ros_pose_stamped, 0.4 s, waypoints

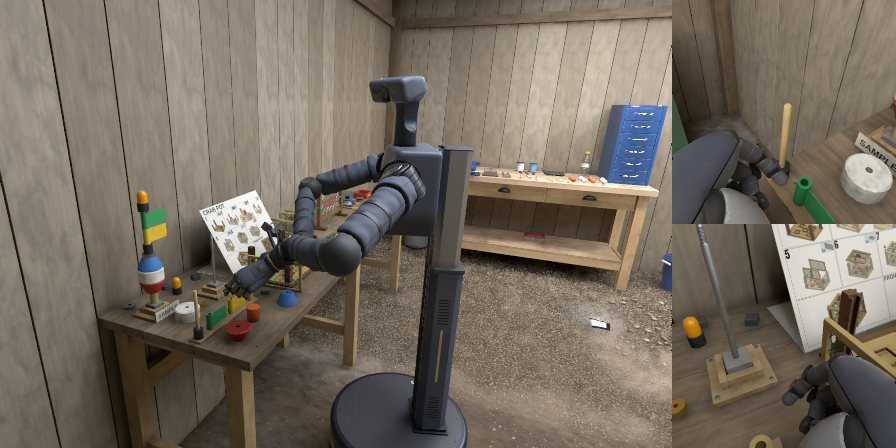R 535 65 847, 53 34 -78, 54 -84 0, 47, tips 15 2 124, 15 86 126, 6 44 74, -10 40 66, -21 39 60. L 537 253 894, 53 -36 -77, -57 -82 0, 34, tips 15 -13 125, 16 -81 126, 6 -43 74, -10 -40 66, -21 -39 59. Base. Camera 168 1302 1428, 7 -95 -29, -100 -8 2
right_pose: {position: {x: 0.5352, y: 0.0651, z: 0.8469}, orientation: {x: -0.904, y: -0.266, z: -0.321, w: 0.094}}
right_gripper: {position: 0.0471}
right_thumb: {thumb_x: 0.0153, thumb_y: 0.0025, thumb_z: 0.1244}
right_index: {index_x: 0.0152, index_y: 0.0855, index_z: 0.1255}
right_middle: {middle_x: 0.0062, middle_y: 0.0436, middle_z: 0.0743}
right_ring: {ring_x: -0.0098, ring_y: 0.0405, ring_z: 0.0662}
right_little: {little_x: -0.0212, little_y: 0.0387, little_z: 0.0598}
left_pose: {position: {x: 0.5371, y: 0.2534, z: 0.8941}, orientation: {x: 0.897, y: -0.283, z: 0.326, w: 0.101}}
left_gripper: {position: 0.0337}
left_thumb: {thumb_x: 0.0151, thumb_y: -0.0133, thumb_z: 0.1247}
left_index: {index_x: 0.0156, index_y: -0.0807, index_z: 0.1258}
left_middle: {middle_x: 0.0062, middle_y: -0.0434, middle_z: 0.0743}
left_ring: {ring_x: -0.0095, ring_y: -0.0404, ring_z: 0.0660}
left_little: {little_x: -0.0213, little_y: -0.0389, little_z: 0.0594}
base: {forward: 0.0000, left: 0.0000, turn_left: 0.000}

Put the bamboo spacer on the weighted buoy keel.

right_pose: {position: {x: 0.5476, y: 0.0732, z: 0.8097}, orientation: {x: -0.906, y: -0.262, z: -0.318, w: 0.094}}
right_gripper: {position: 0.0262}
right_thumb: {thumb_x: 0.0153, thumb_y: 0.0195, thumb_z: 0.1246}
right_index: {index_x: 0.0152, index_y: 0.0742, index_z: 0.1256}
right_middle: {middle_x: 0.0066, middle_y: 0.0439, middle_z: 0.0742}
right_ring: {ring_x: -0.0099, ring_y: 0.0406, ring_z: 0.0660}
right_little: {little_x: -0.0212, little_y: 0.0387, little_z: 0.0601}
left_pose: {position: {x: 0.5370, y: 0.2533, z: 0.8942}, orientation: {x: 0.897, y: -0.283, z: 0.325, w: 0.101}}
left_gripper: {position: 0.0339}
left_thumb: {thumb_x: 0.0150, thumb_y: -0.0135, thumb_z: 0.1247}
left_middle: {middle_x: 0.0062, middle_y: -0.0434, middle_z: 0.0744}
left_ring: {ring_x: -0.0095, ring_y: -0.0404, ring_z: 0.0654}
left_little: {little_x: -0.0211, little_y: -0.0381, little_z: 0.0588}
